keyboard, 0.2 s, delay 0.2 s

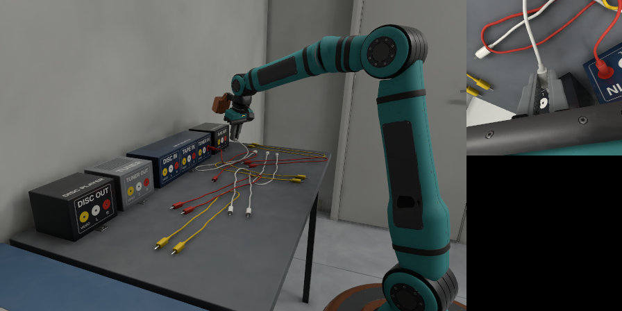R 7 308 1262, -17 96 23, -76 2 -65, 12. Camera 1198, 0 29 96, 100 -1 0

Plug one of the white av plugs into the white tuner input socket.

> a21 f12 s14 k1 q5 l2 x12
